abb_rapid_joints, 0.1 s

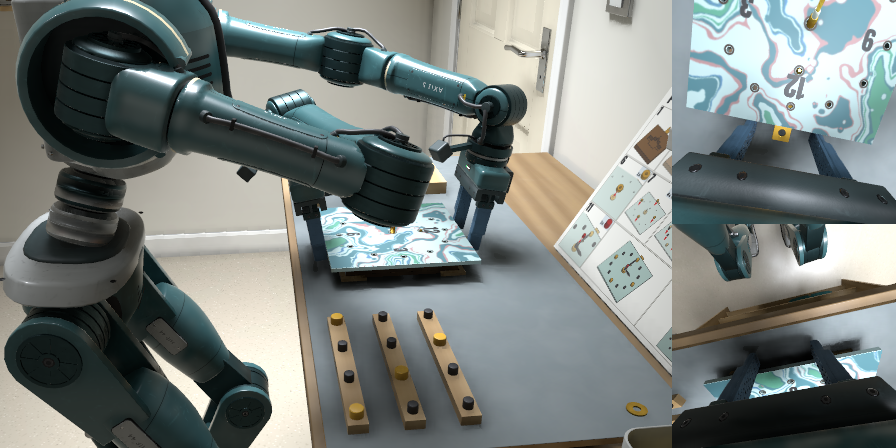R joints 72 14 -96 124 -119 94 110, 286 4 33, 17 0 -98, -2 100 0, 70. L joints 79 3 -88 52 -93 91 50, 526 10 36, -17 0 -98, -2 100 1, 70. Torso joints 379. Base. Camera 218 -958 498, 9 91 -41, 99 -10 0
T_ROB_R: MoveAbsJ [72.4,13.8,-96.5,124.1,-119.5,94.3,109.6], vmax, fine, tool0;
T_ROB_R: g_MoveTo 69.6;
T_ROB_L: MoveAbsJ [78.5,2.6,-87.6,52.0,-92.7,91.2,50.4], vmax, fine, tool0;
T_ROB_L: g_MoveTo 70.4;
Set_torso [379.3];
Set_base [0.0,0.0,0.0];

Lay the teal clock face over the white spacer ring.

T_ROB_R: MoveAbsJ [72.3,13.9,-96.6,124.4,-119.7,94.5,109.9], vmax, fine, tool0;
T_ROB_R: g_MoveTo 69.0;
T_ROB_L: MoveAbsJ [78.5,2.3,-87.5,51.3,-92.6,91.2,50.0], vmax, fine, tool0;
Set_base [0.1,-0.1,0.0];
